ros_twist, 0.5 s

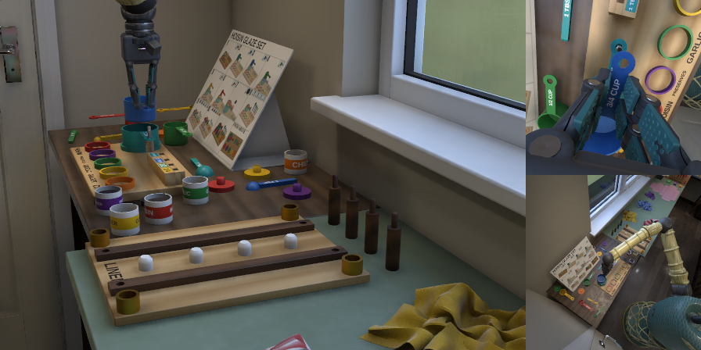R 683 -152 152, 0 1 -100, -97 24 0, 18. Base. Camera 89 -1734 497, 47 83 -30, 87 -50 0

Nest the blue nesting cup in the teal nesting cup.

twist: {linear: {x: -0.001, y: -0.014, z: -0.013}, angular: {x: 0.00, y: 0.00, z: 0.12}}
gripper: {position: 0.011}
cmd_vel: {linear: {x: 0.000, y: 0.000}, angular: {z: 0.000}}
